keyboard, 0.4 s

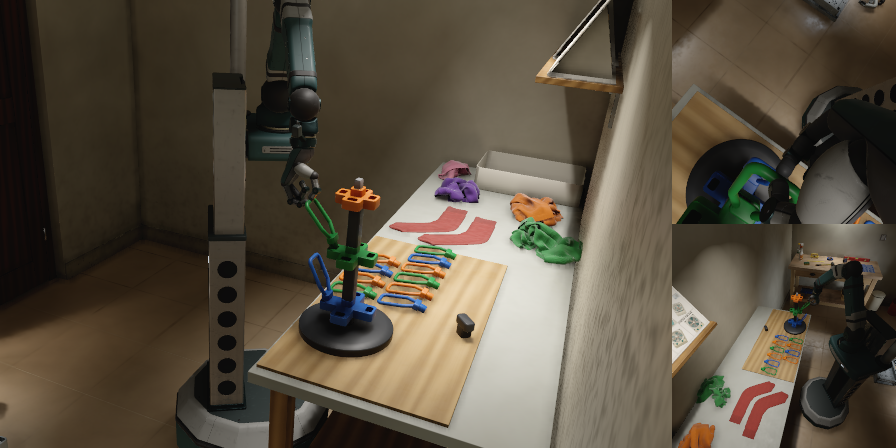R -22 547 1411, 56 72 -41, -68 68 26, 0, tips 18 35 106, 19 54 108, 6 45 63. Base. Camera 1727, 3 39 92, 100 -7 0

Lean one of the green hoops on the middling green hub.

> f2
